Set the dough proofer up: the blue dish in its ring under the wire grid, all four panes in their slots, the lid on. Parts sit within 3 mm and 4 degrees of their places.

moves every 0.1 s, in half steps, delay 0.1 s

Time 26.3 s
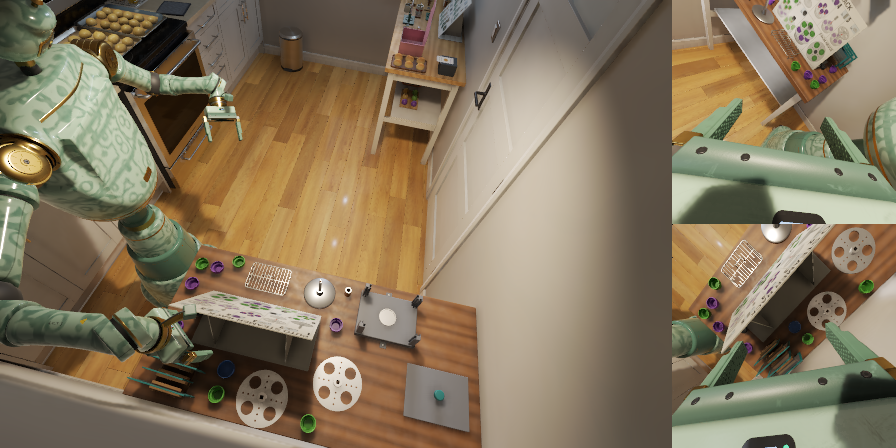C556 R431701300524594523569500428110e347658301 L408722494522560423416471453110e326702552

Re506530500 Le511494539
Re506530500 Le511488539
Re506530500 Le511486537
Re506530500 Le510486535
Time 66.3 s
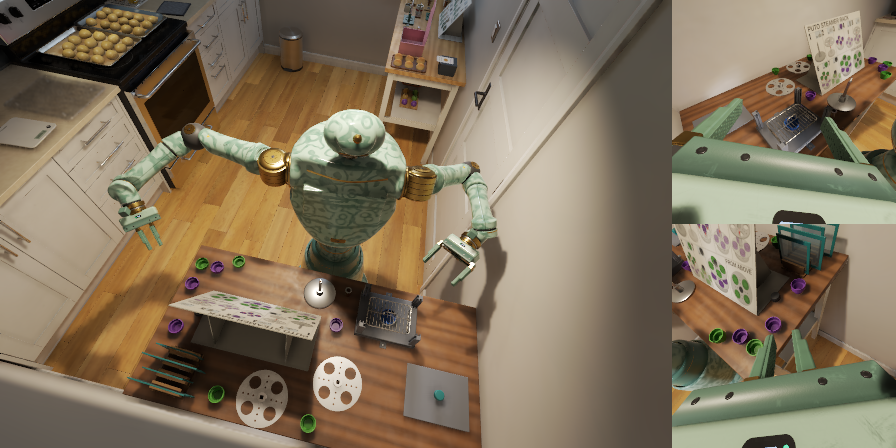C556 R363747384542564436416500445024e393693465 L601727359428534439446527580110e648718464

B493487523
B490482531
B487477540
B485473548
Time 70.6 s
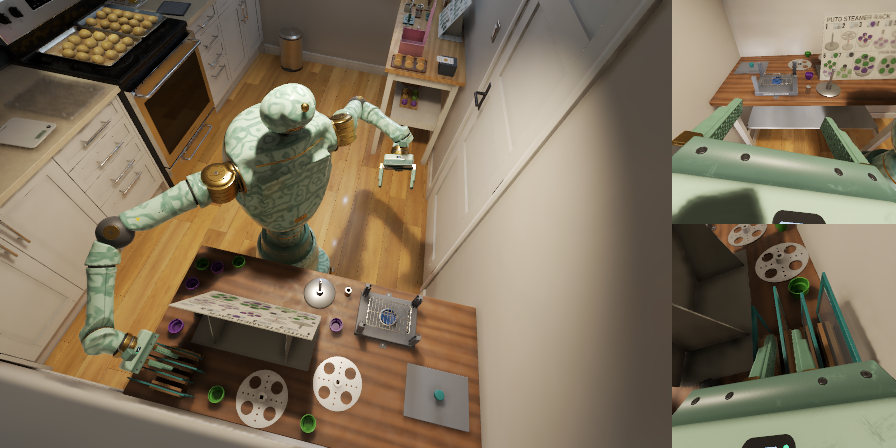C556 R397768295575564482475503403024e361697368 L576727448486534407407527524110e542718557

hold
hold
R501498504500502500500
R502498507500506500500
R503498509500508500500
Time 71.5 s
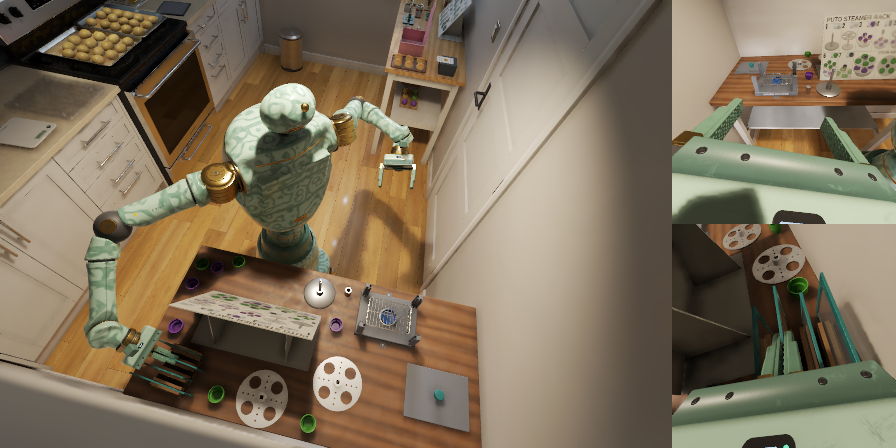C556 R397768297574564477468503405003e357696372 L576727448486534407407527524110e542718557

R502496507500506500500
hold
hold
R499500502503502499500
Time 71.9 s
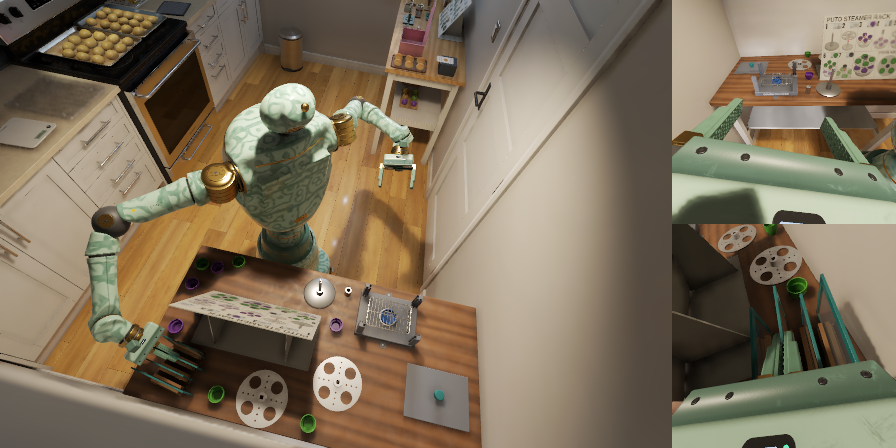C556 R398767298572564473464502407003e356696376 L576727448486534407407527524110e542718557

hold
hold
R500498500500500500500
hold
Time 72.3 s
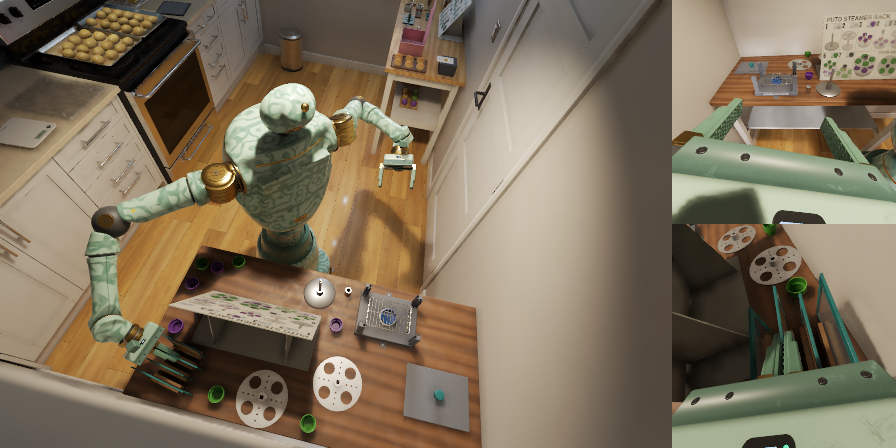C556 R398768299572564473463503407003e356696376 L576727448486534407407527524110e542718557

hold
R500478500
R500454500e487500521
R504430499e487494527
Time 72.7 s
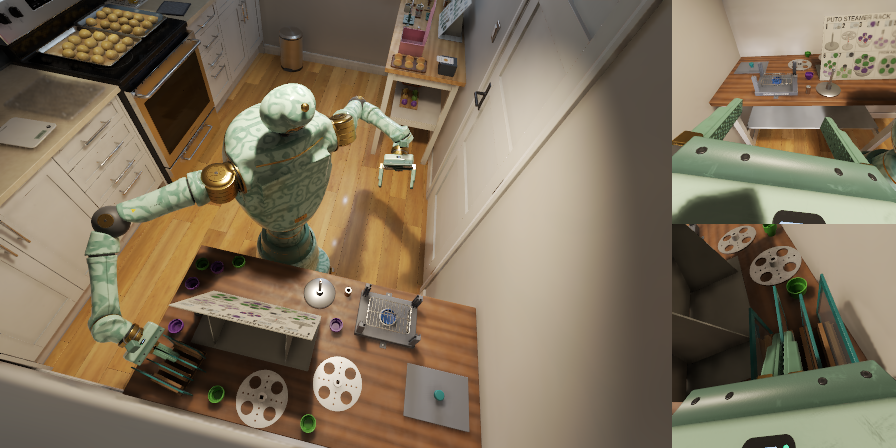C556 R398766298572564473463503407003e355695376 L576727448486534407407527524110e542718557

R513414498
R534408498500496500500
R554408496500494500500
R571414495499494502500
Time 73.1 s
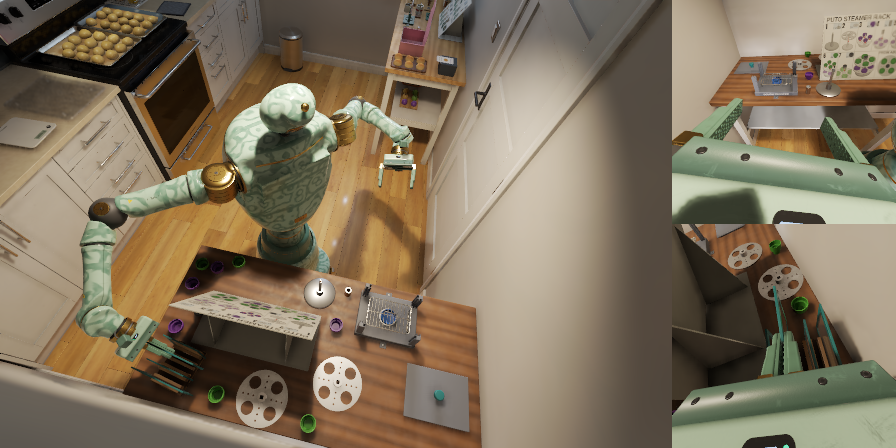C556 R401749298572564474464503407003e353693381 L576727448486534407407527524110e542718557

R583422497499494502500
R591428498499494502500
R593432498500494500500
R592434500500494500500
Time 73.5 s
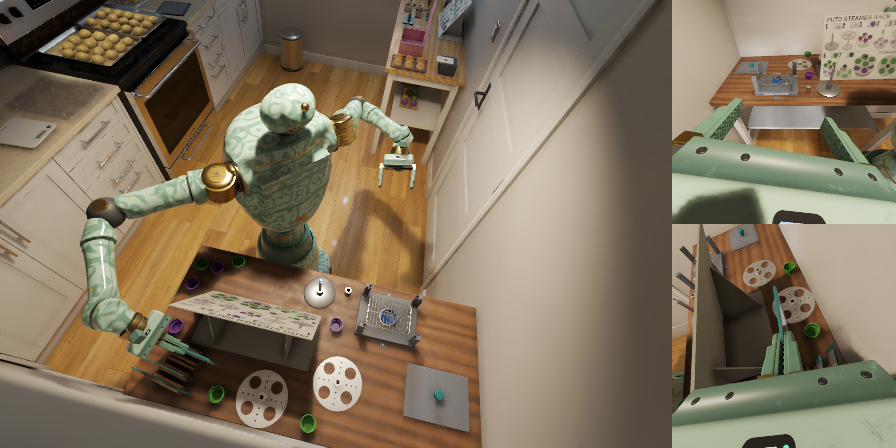C556 R418733298572566477468502405003e354690378 L576727448486534407407527524110e542718557

R591434504500494500500
R592432508
R591432512500498500500
R589430516500498500500
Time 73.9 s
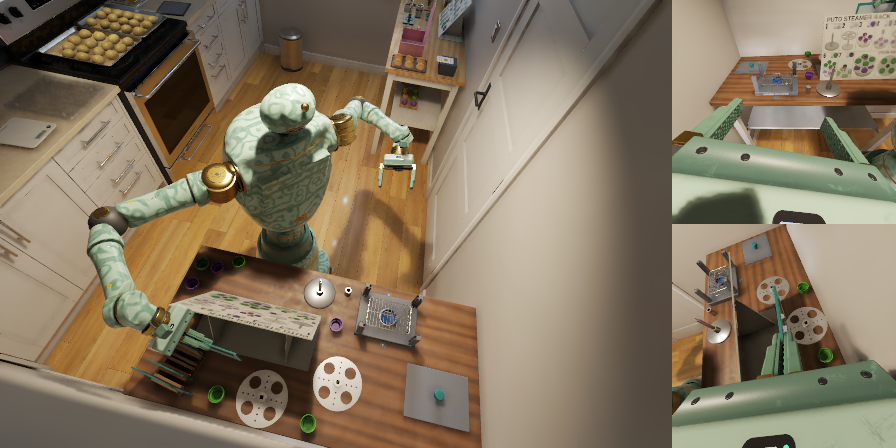C556 R437719298572566480471502404003e359690370 L576727448486534407407527524110e542718557

R587428517500498500500
R586428521
R588432526
R593442530e550492449
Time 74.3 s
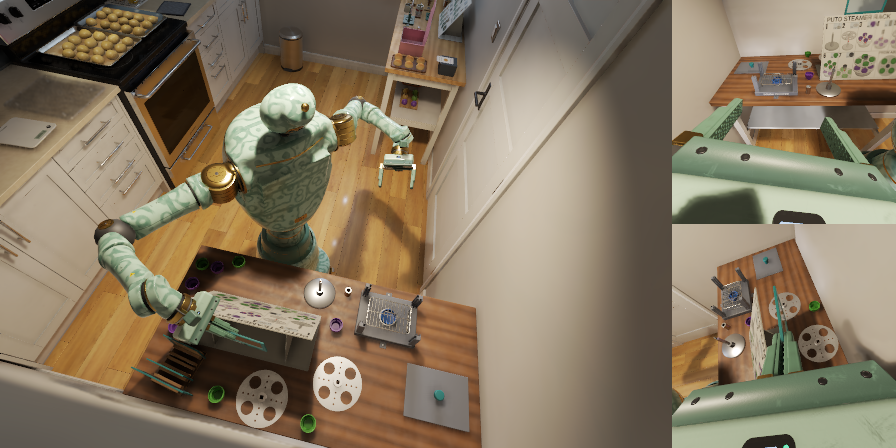C556 R456704302572567480472502404003e367691360 L576727448486534407407527524110e542718557

R597456533
R599472538
R602490541
R604508544
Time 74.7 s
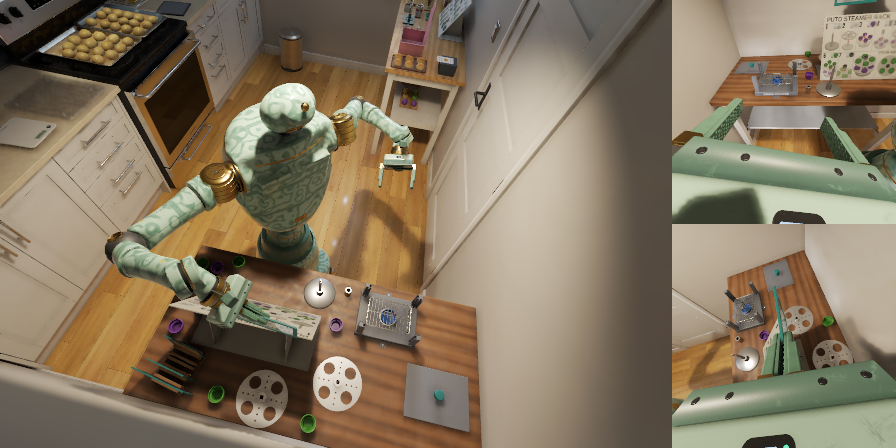C556 R476694309572567480472502404003e379690350 L576727448486534407407527524110e542718557

R600522542
R595536543500498500500e562500470
R593544544
R591548544
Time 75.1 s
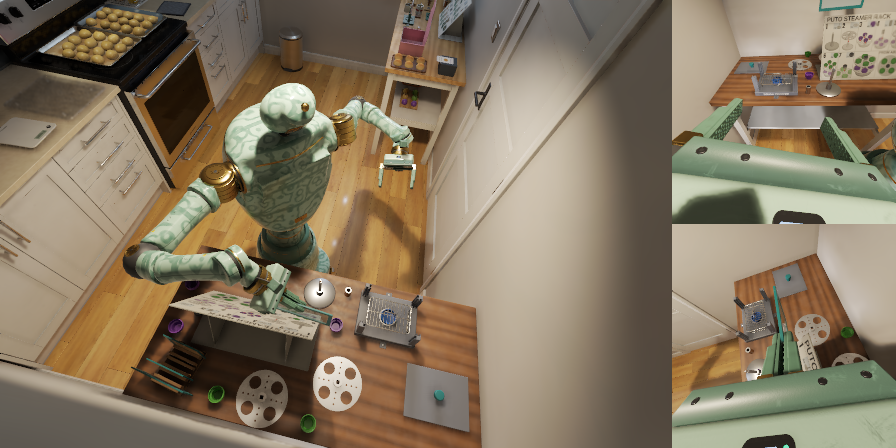C556 R497699318572567481472502404003e393690342 L576727448486534407407527524110e542718557

R588552545
R587554543
R589552543
R591550544
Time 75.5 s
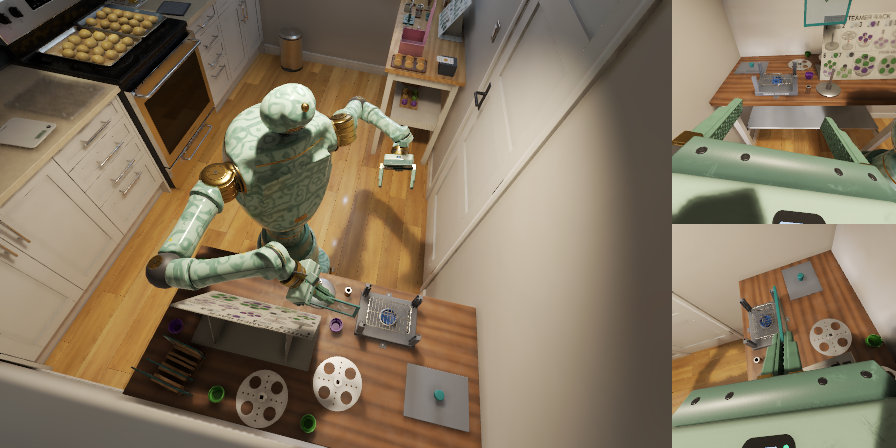C556 R517709327572567481473502404003e408693337 L576727448486534407407527524110e542718557

R591548544500498500500
R591548544
R591546544499498502500
R591544544499498502500
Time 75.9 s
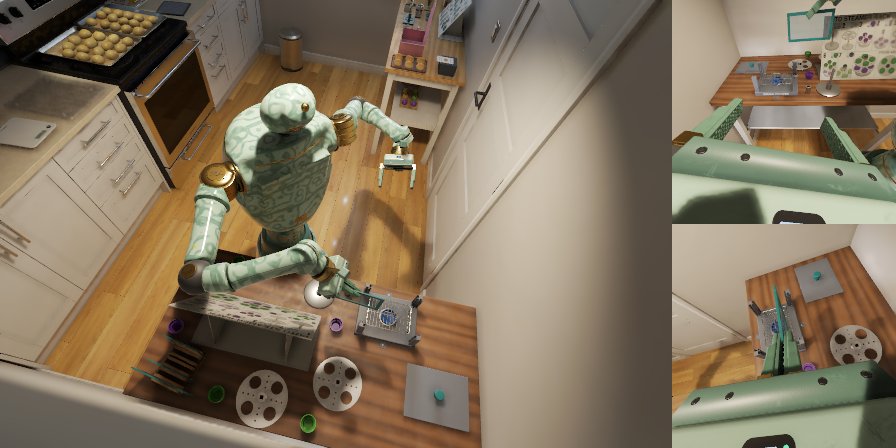C556 R536720337572567482474502404003e427697336 L576727448486534407407527524110e542718557

R594542542499496502500
R594542542
R594542542500496500500
R594542542498496499500
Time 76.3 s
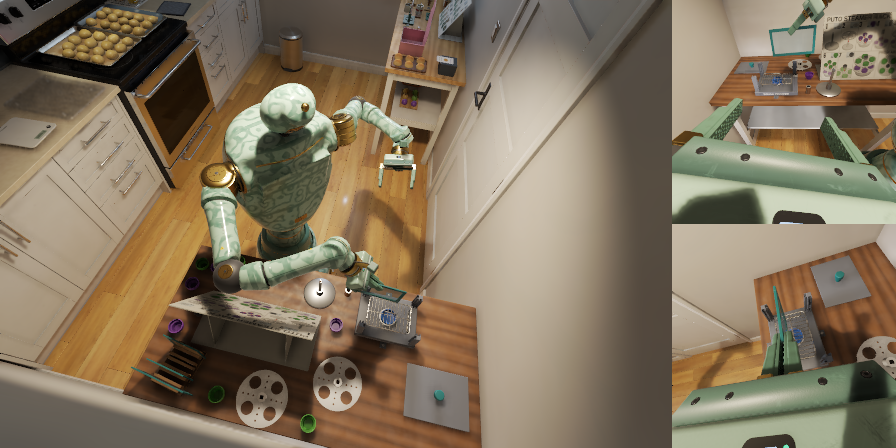C556 R556729347571568484476502403003e447701340 L576727448486534407407527524110e542718557

R588542541497496501500
R569536533
R546528521
R522516509500500500500
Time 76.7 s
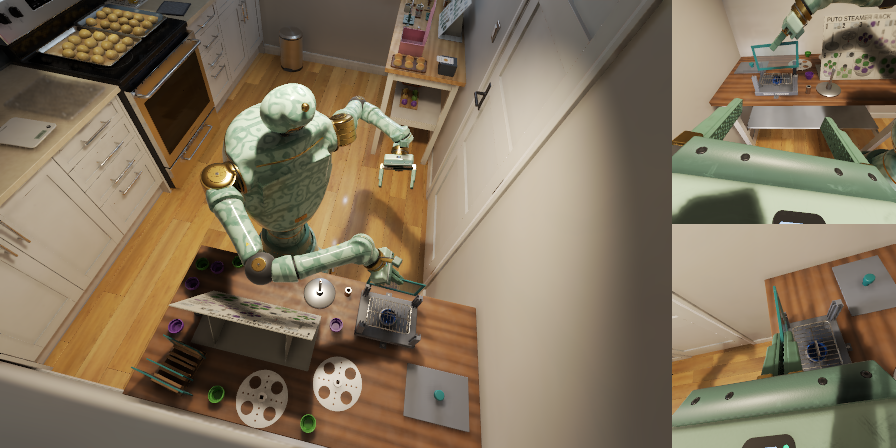C556 R575738355571569485478501402003e465706348 L576727448486534407407527524110e542718557

hold
hold
hold
R498510499
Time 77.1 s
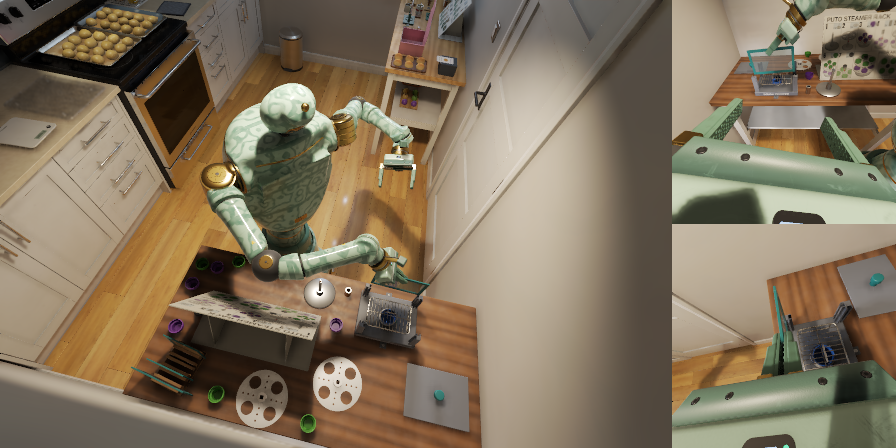C556 R578740357571569485478501402003e468707351 L576727448486534407407527524110e542718557

R498518499497500501500
R498518499
R500514500
R503510499
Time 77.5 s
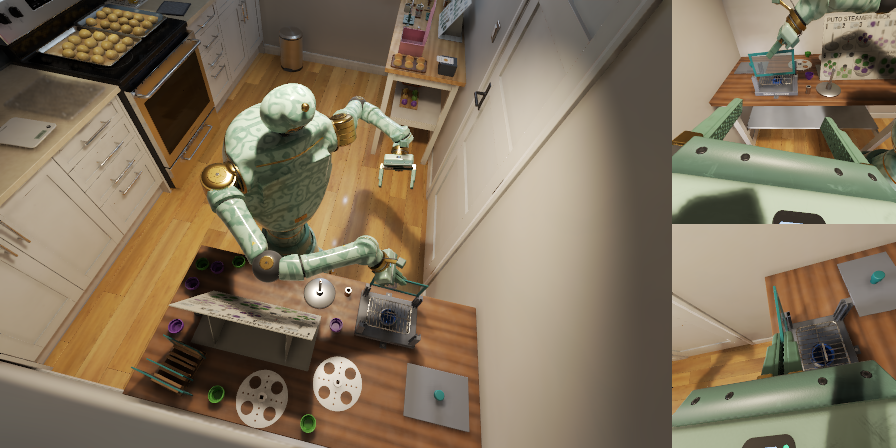C556 R578743357571569484478500402003e468708351 L576727448486534407407527524110e542718557

R505508497
R502508501499500496500
R495512503499500491500
R491524501497500491500
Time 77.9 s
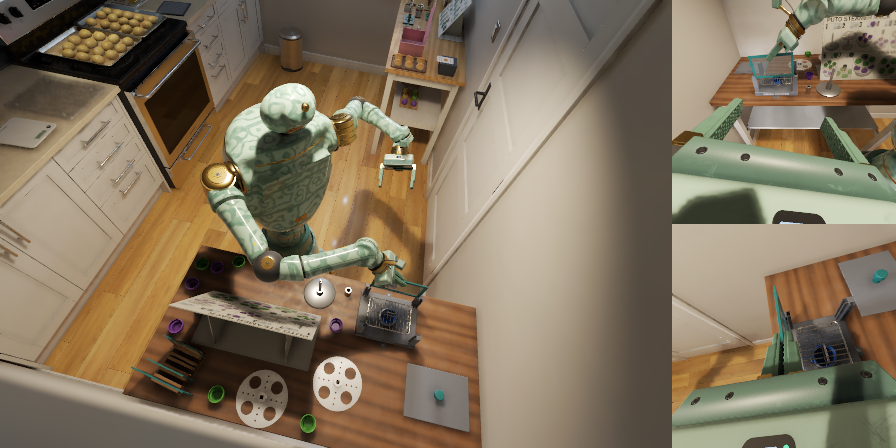C556 R578745356572567484478500402003e468710351 L576727448486534407407527524110e542718557

R491540501498500493500e484528497
R494562500
R496576501
R497566501500500500500
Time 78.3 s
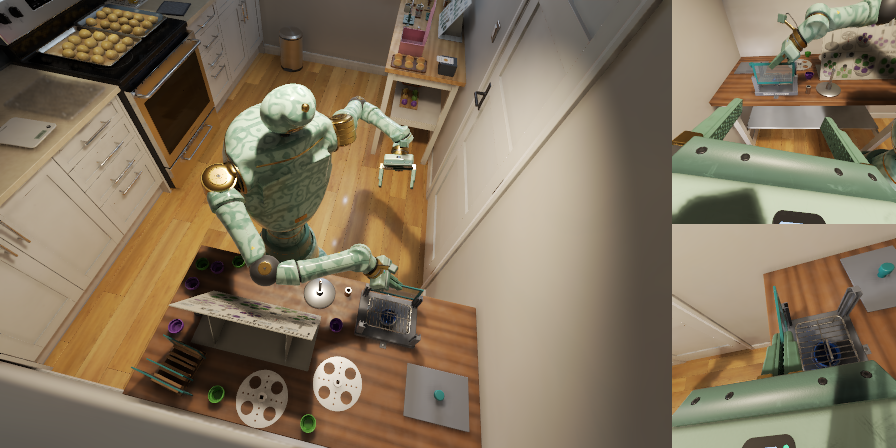C556 R577756356575564484479500402003e465716351 L576727448486534407407527524110e542718557

R497544501
R497520501
hold
hold
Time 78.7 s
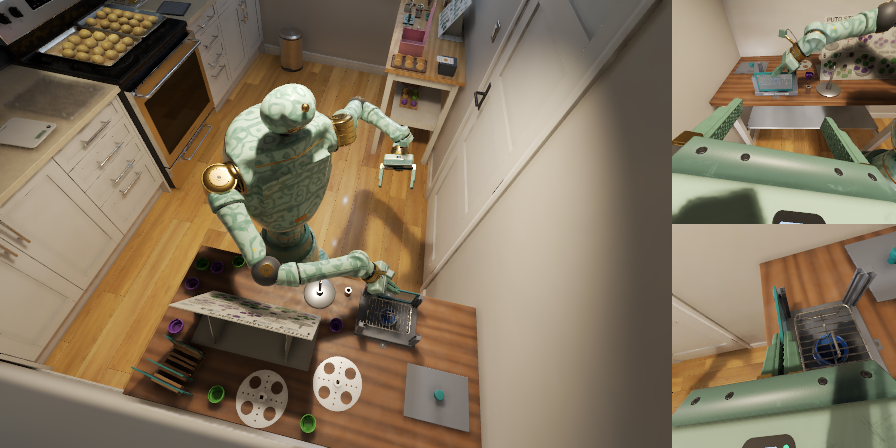C556 R577764357575564484479500402003e464723354 L576727448486534407407527524110e542718557

R500498500
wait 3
R498498499500500500521
hold
hold
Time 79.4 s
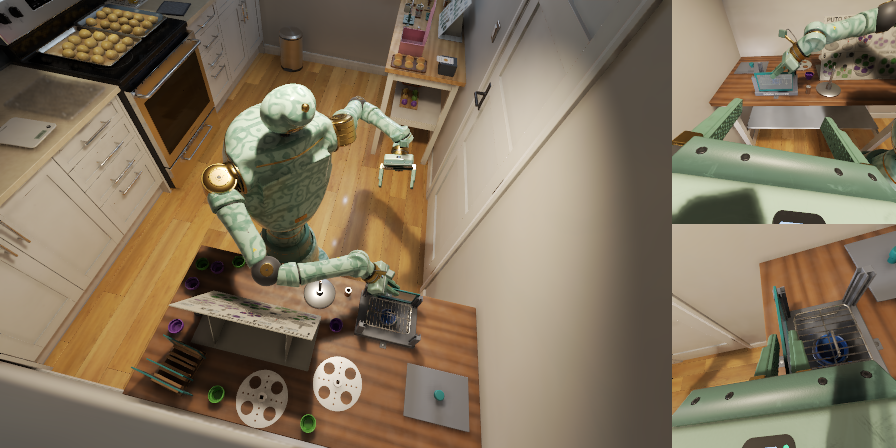C556 R577764357575564483479500402024e465722354 L576727448486534407407527524110e542718557

hold
R500498500
R500484500
R497462501
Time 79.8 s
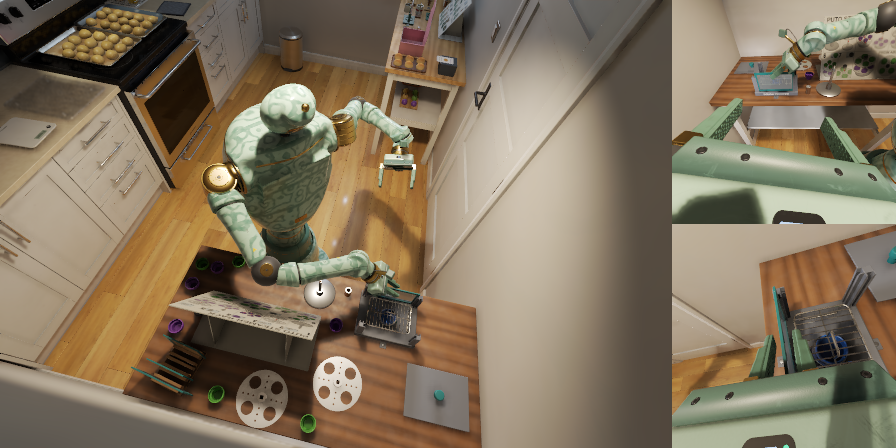C556 R577764357575564483479500402024e465722354 L576727448486534407407527524110e542718557

R489438496
R480422489
R461418477
R439422466500502500500
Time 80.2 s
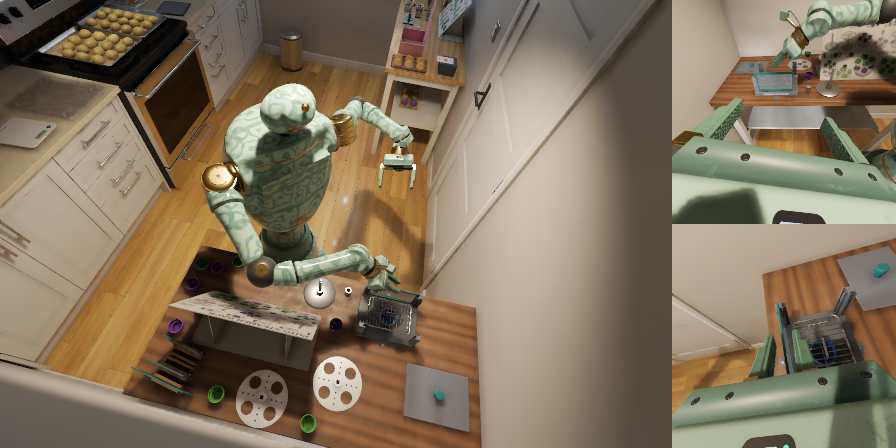C556 R574750355575564483479500402024e463716350 L576727448486534407407527524110e542718557

R424432457
R418440453500502500500
R415448450
R411452449502502501500
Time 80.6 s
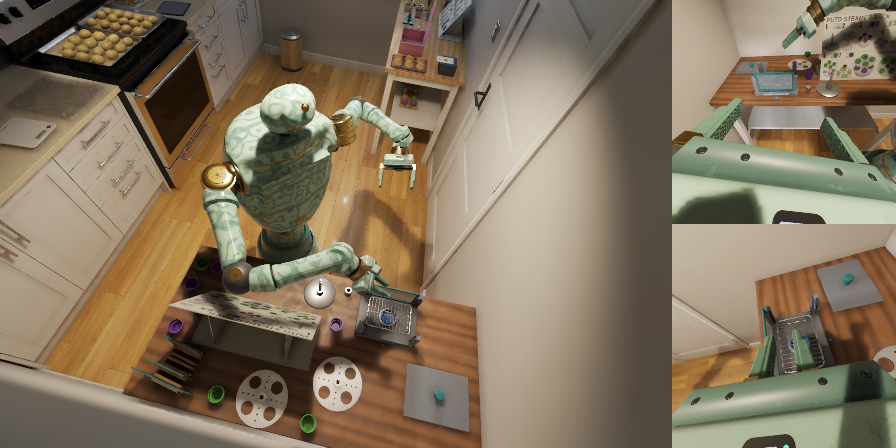C556 R558736346575564482477499403024e449708341 L576727448486534407407527524110e542718557

R410454448
R408456447500502500500e408468485
R408460445
R408464445
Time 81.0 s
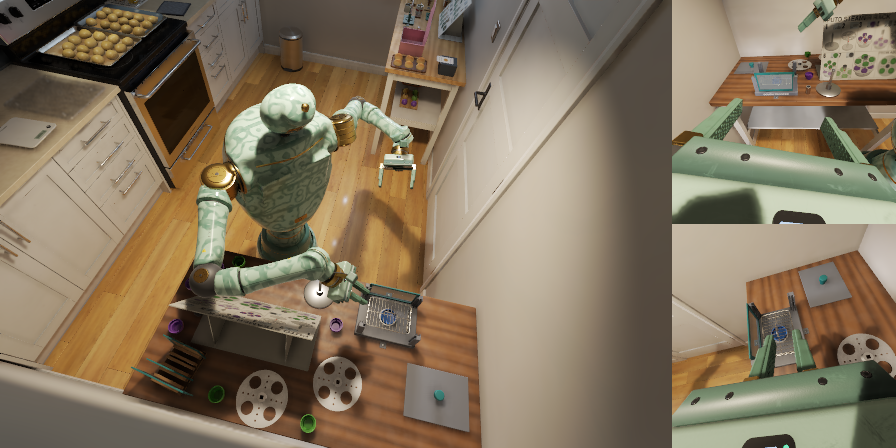C556 R539726335575564481476500403024e429703336 L576727448486534407407527524110e542718557

R406468445501502503500
R406466445
R404468444
R404470444
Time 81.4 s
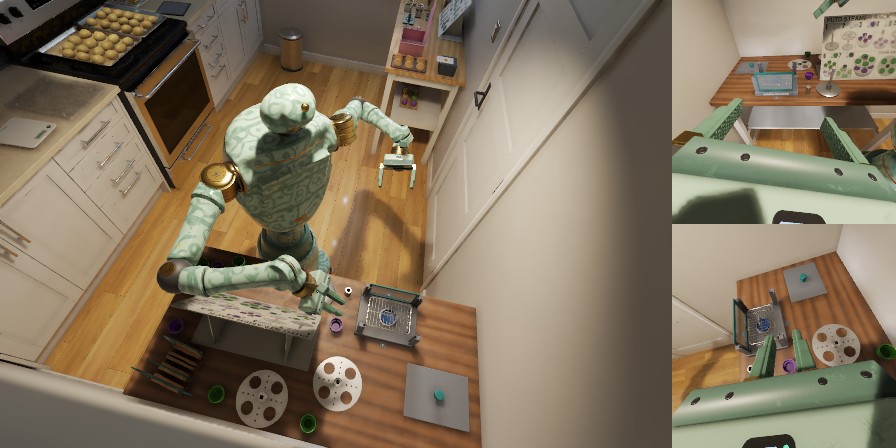C556 R520719323574564480475500403024e410698337 L576727448486534407407527524110e542718557

R404474444
R404478444
R403486448
R401492449
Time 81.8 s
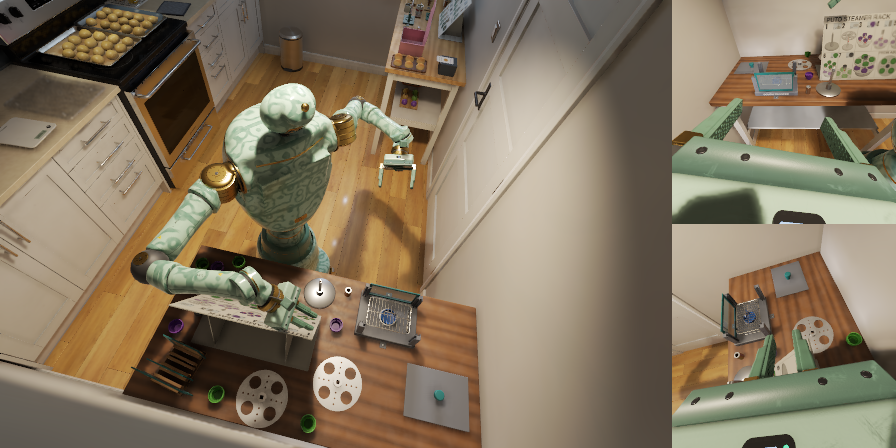C556 R499714311574564481475500403024e393696342 L576727448486534407407527524110e542718557

R398498453500502500500
R397508454
R398516459
R398524463
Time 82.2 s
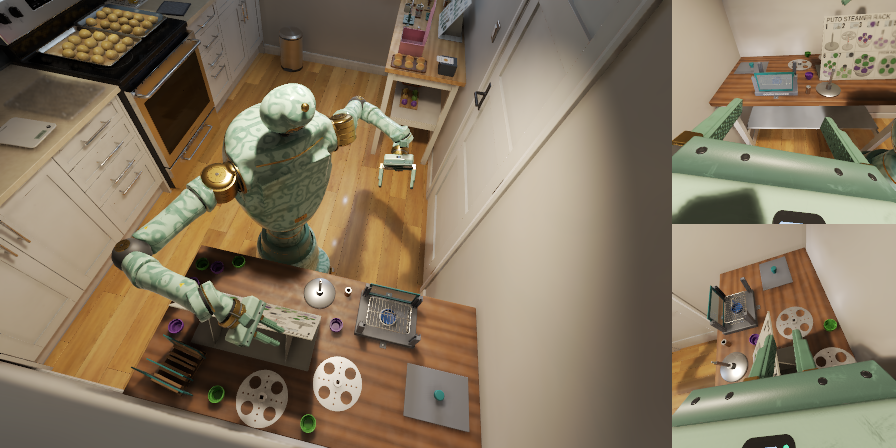C556 R478715301574564480474500403024e379695350 L576727448486534407407527524110e542718557

R400532466
R401538468
R402544473
R401548475
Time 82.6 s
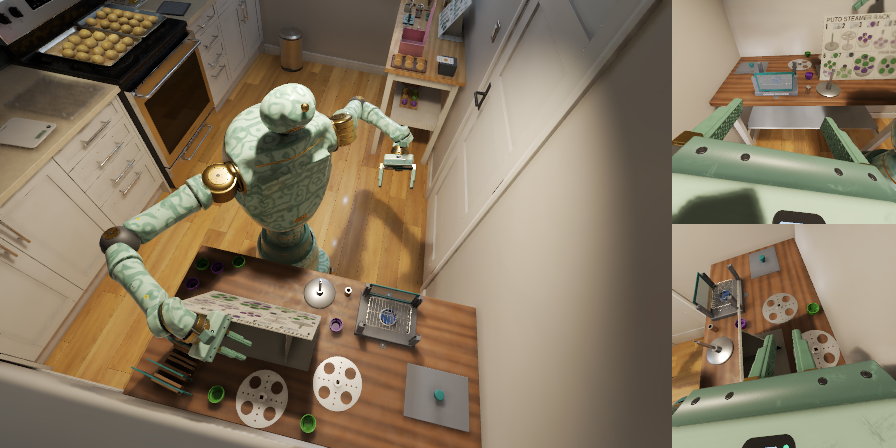C556 R457722294574564480474500403024e369694358 L576727448486534407407527524110e542718557

R402550477
R402552479500502500500
R400550483
R398550484500502500500
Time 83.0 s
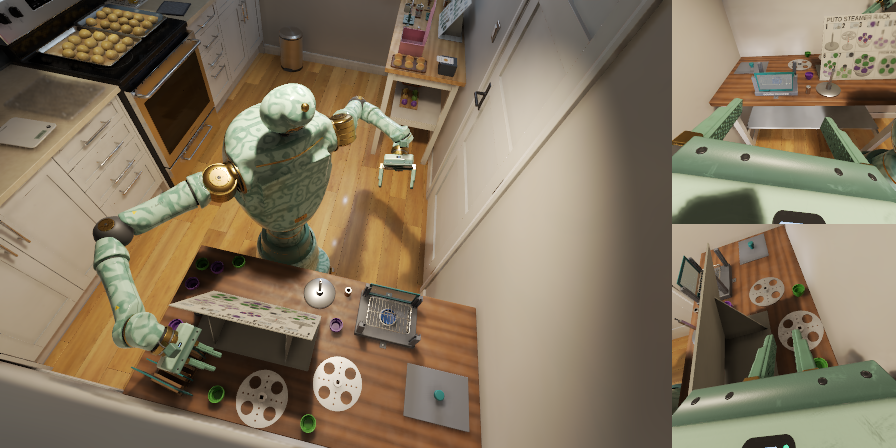C556 R436733289574564480474500404024e363692364 L576727448486534407407527524110e542718557

R399548487499504502500
R399546489499506502500e490504512
R397544492501506503500e491506510
R396542496500506500500
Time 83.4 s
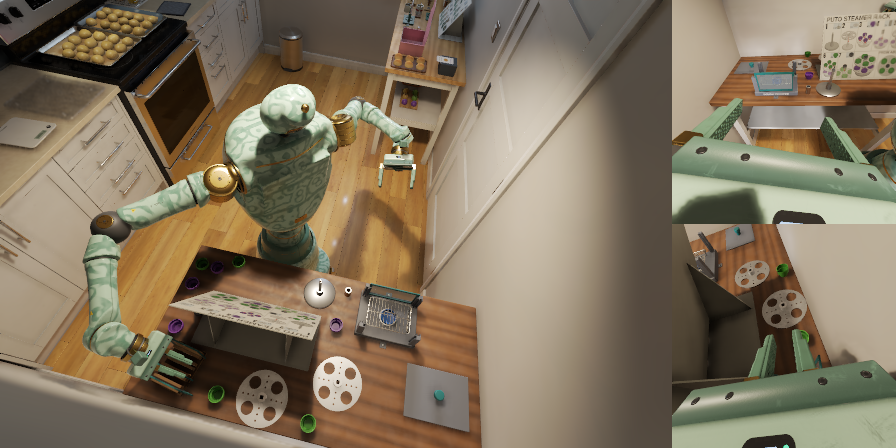C556 R414743286573564477471500404024e360691368 L576727448486534407407527524110e542718557

R398540499500508500500
R399542501501508503500
R416534500499508502500
R437526501499506502500
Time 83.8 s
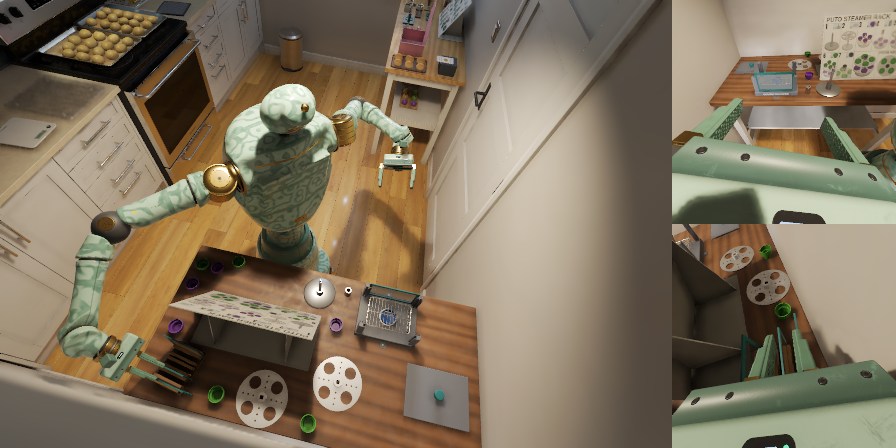C556 R393751286572564474466500406024e360692369 L576727448486534407407527524110e542718557

R464516501
R487506502
hold
R500498500
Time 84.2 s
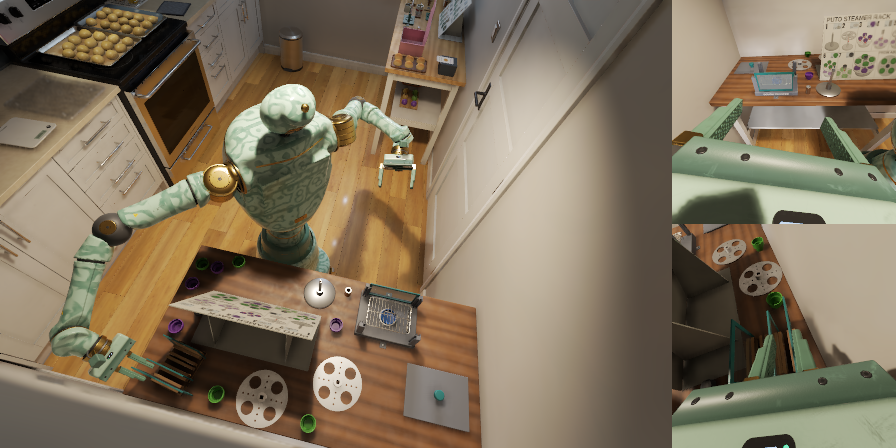C556 R386754286571564472464500407024e360693368 L576727448486534407407527524110e542718557

hold
R500500500
R501510496
R501524492501500498500
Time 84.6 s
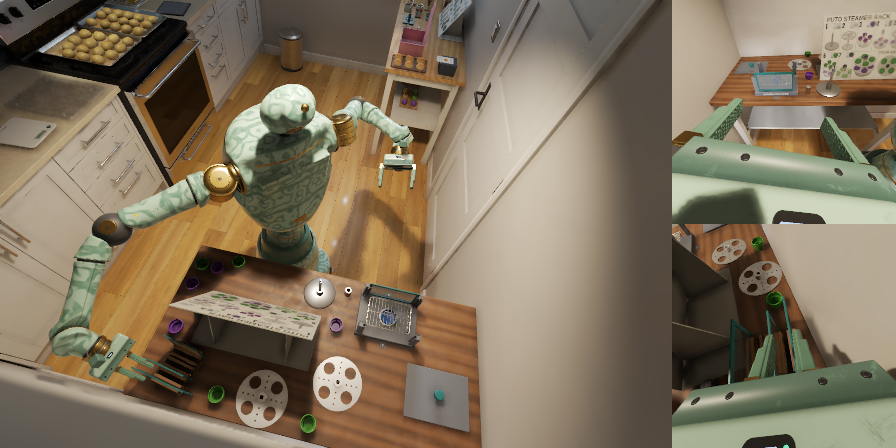C556 R386754286571565472464500407024e360693368 L576727448486534407407527524110e542718557

R504534489
R511540487
R516540488
R522538490500500500500
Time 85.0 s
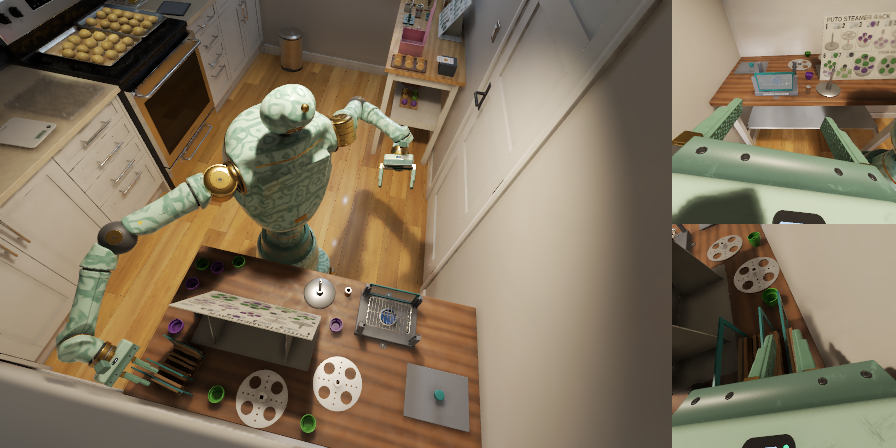C556 R388762283572564473464501407024e364697364 L576727448486534407407527524110e542718557

R521532492
R517524493
R508514496
hold
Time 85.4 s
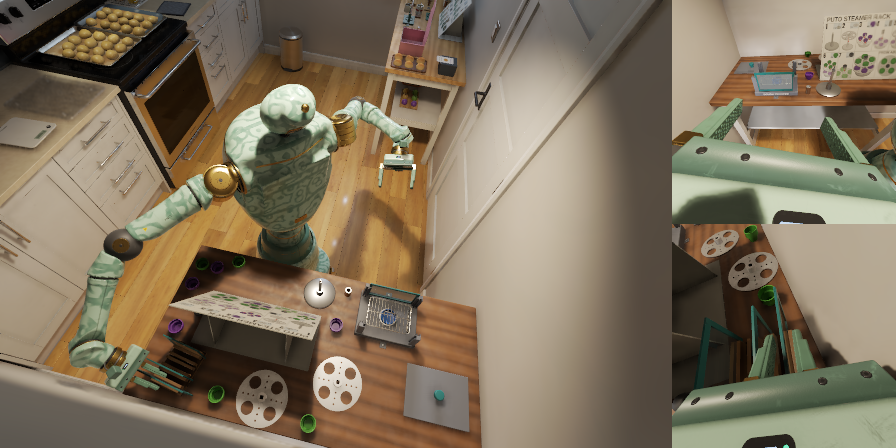C556 R392768282572564473464501407024e367700360 L576727448486534407407527524110e542718557

hold
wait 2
R502498501
hold
R501498503
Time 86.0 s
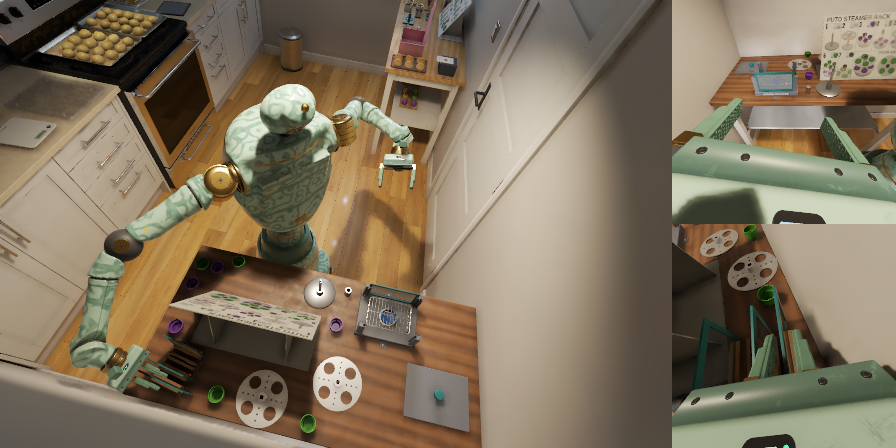C556 R392768282572564473464501407024e368701360 L576727448486534407407527524110e542718557

hold
hold
hold
R498498499500500500476
hold
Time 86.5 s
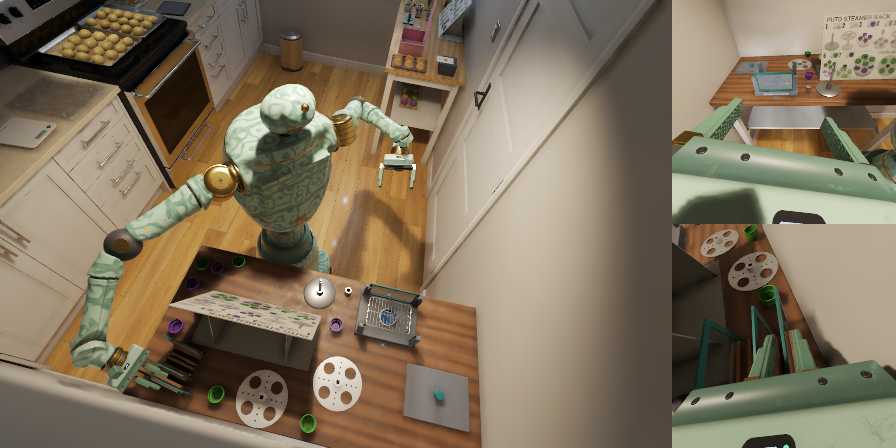C556 R392768282572564473464501407024e367700360 L576727448486534407407527524110e542718557

hold
R502500501
R502492501
R500474500
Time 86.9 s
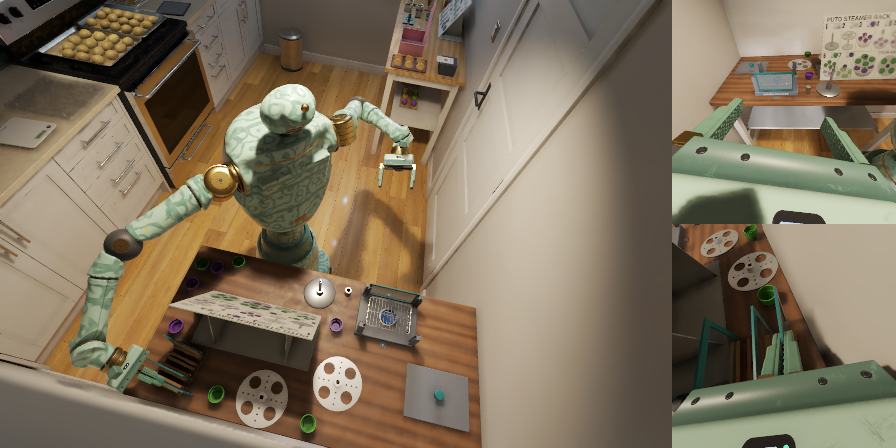C556 R392768282572564473464501407003e367700360 L576727448486534407407527524110e542718557

R500450500
R501426503
R506408502
R516398503
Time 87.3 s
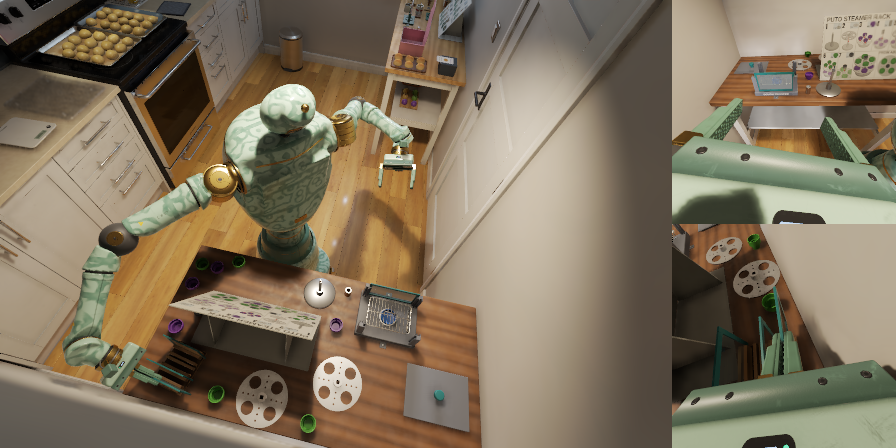C556 R392759282572564472464501407003e364696363 L576727448486534407407527524110e542718557

R532398504
R553406506
R571420508e486494517
R590440508
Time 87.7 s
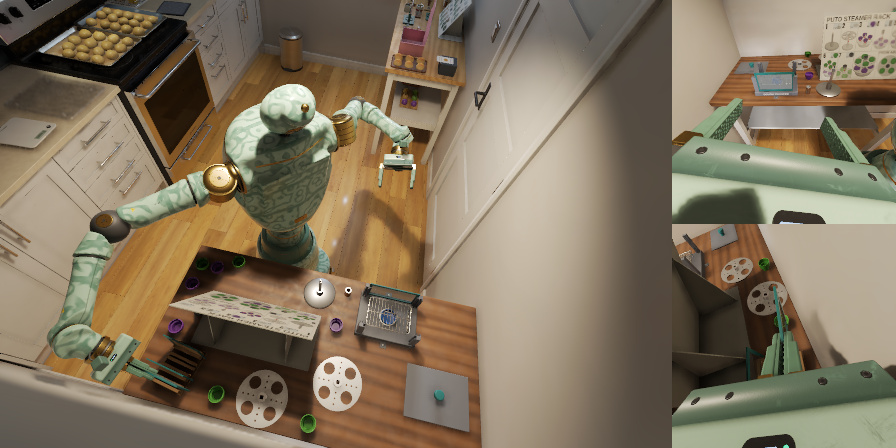C556 R398738283571564473464501407003e359691369 L576727448486534407407527524110e542718557

R601456507
R607472507500498500500
R609478506500496500500
R611484506
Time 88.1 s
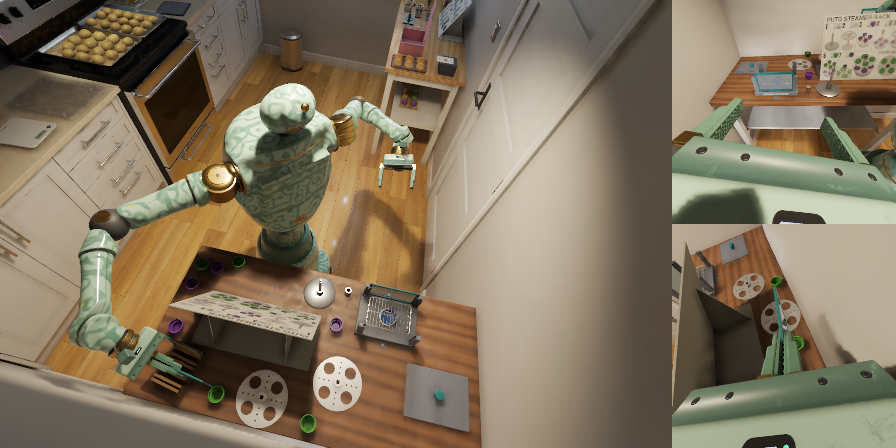C556 R419728284571565473464500407003e360691369 L576727448486534407407527524110e542718557

R611488506500496500500
R609490506
R610492504500496500500
R610492504
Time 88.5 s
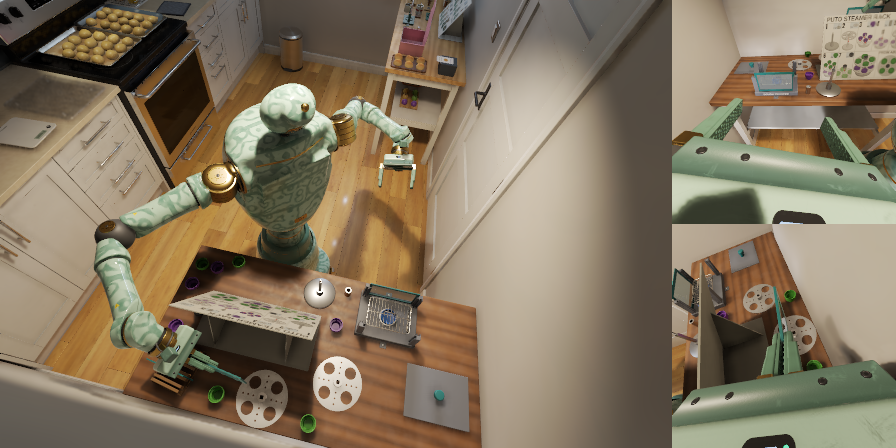C556 R442725286572565475467500406003e366693361 L576727448486534407407527524110e542718557

R612494504500496500500
R610494504
R611494502499496502500
R611496502
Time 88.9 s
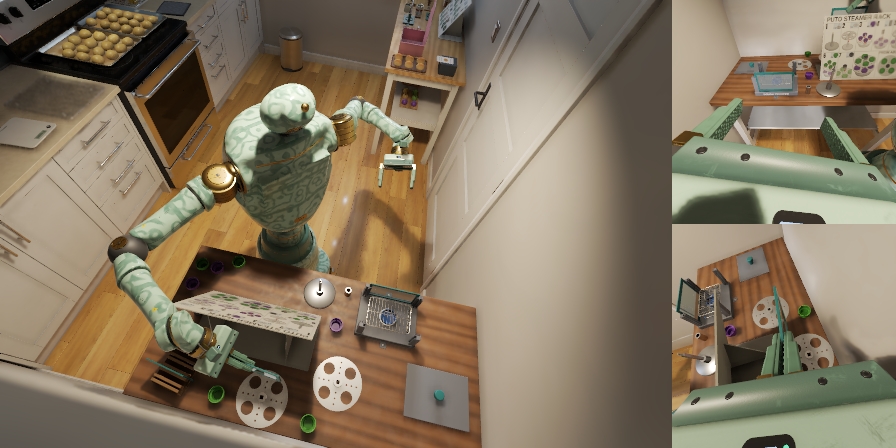C556 R466724286572565477469500405003e377696351 L576727448486534407407527524110e542718557

R610496504501496503500
R610496504e580498460
R609498501500496500500
R609498501497496501500
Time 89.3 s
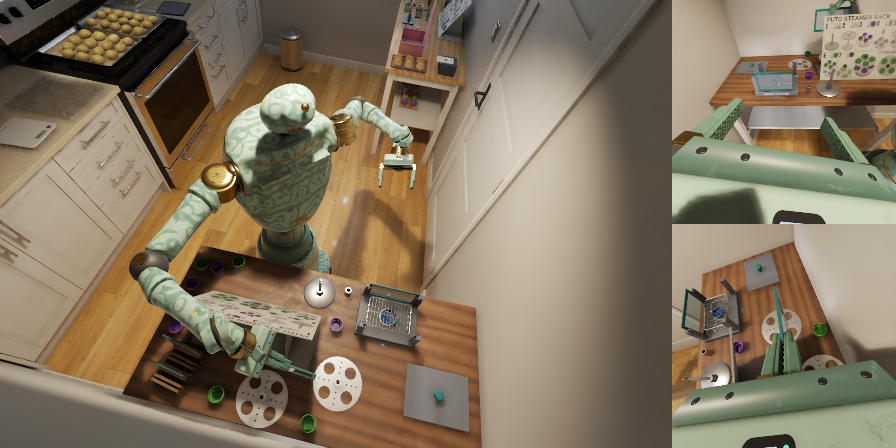C556 R490724287571567479472501404003e393698342 L576727448486534407407527524110e542718557

R609500501499496502500
R611500500499496502500
R609504501499494502500
R606510511
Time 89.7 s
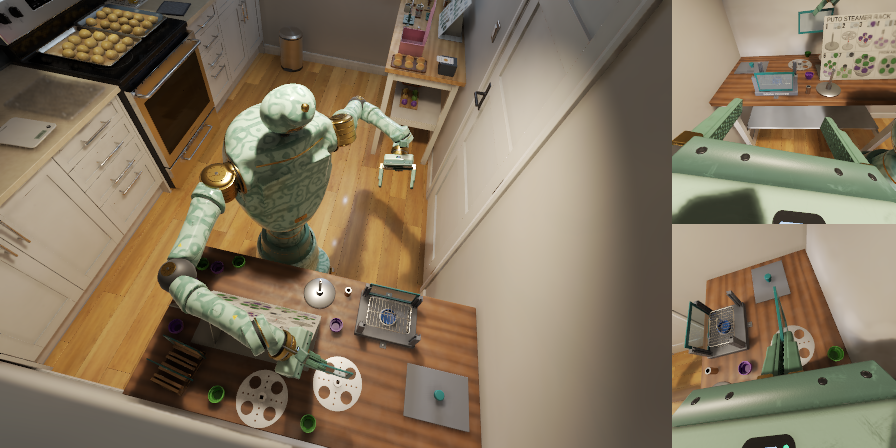C556 R513724287571568482475500403003e414697336 L576727448486534407407527524110e542718557

R603516525500496500500
R599520540
R592522553499498502500
R587526562
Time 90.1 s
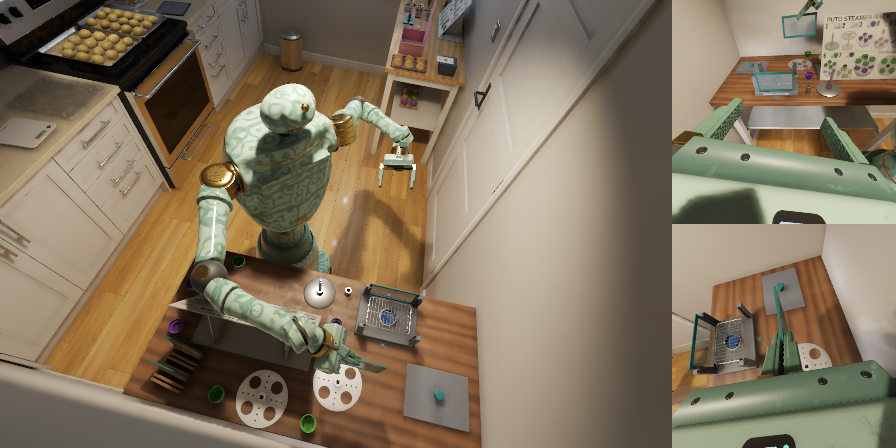C556 R536727292571568484478500402003e434698336 L576727448486534407407527524110e542718557

R584524565
R581526568
R579526569
R577528569
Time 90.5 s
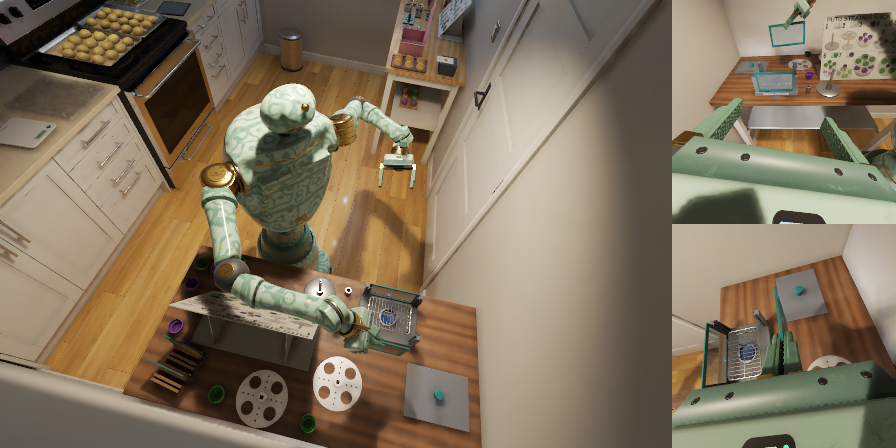C556 R554732306571569484479500402003e447700340 L576727448486534407407527524110e542718557

R570528562
R554526549
R534520532
R513508512
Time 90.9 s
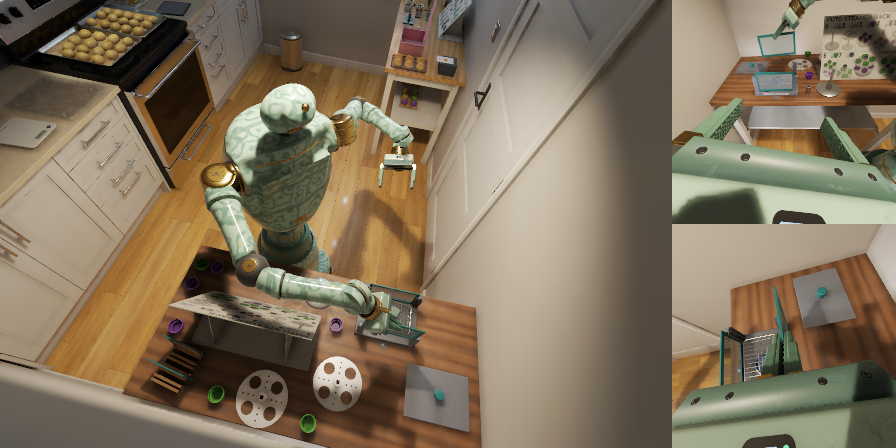C556 R569739319571569484479500402003e459702345 L576727448486534407407527524110e542718557

hold
hold
hold
R498508506498498499500
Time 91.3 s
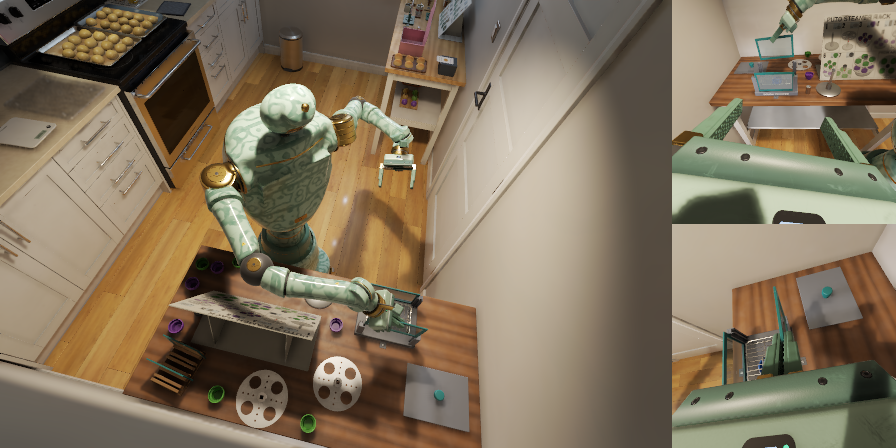C556 R571740320571569484478500402003e461703346 L576727448486534407407527524110e542718557

R498516508
R498518506
R499514502
R504512499
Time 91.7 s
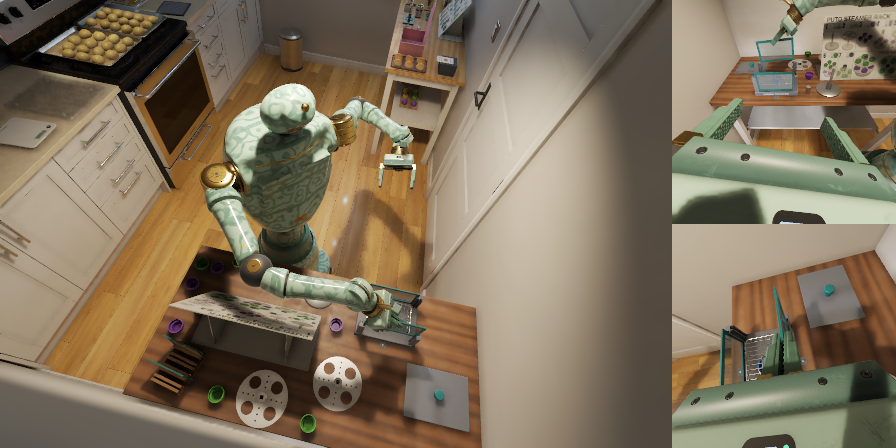C556 R570743321571569485479499402003e461704346 L576727448486534407407527524110e542718557

R507510498501500498500
R502508501499500496500
R497510501497500491500
R493524502497500491500
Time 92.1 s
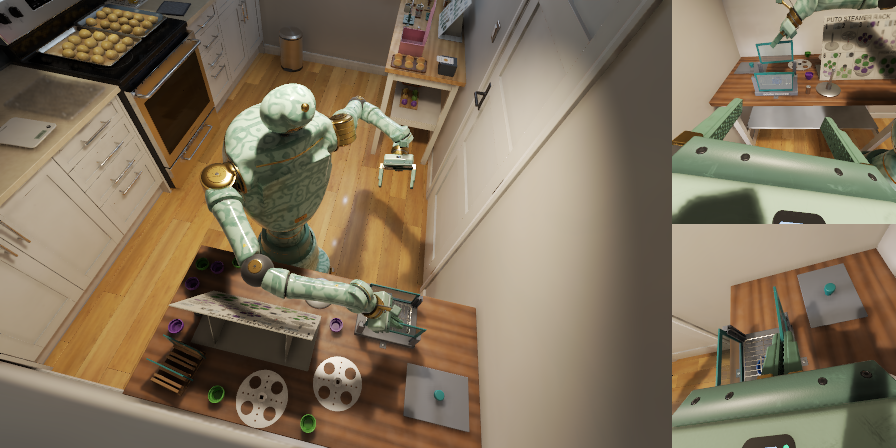C556 R571745321572567484479499402003e461706346 L576727448486534407407527524110e542718557

R493540502499500491500
R495562503
R497574501
R499566502
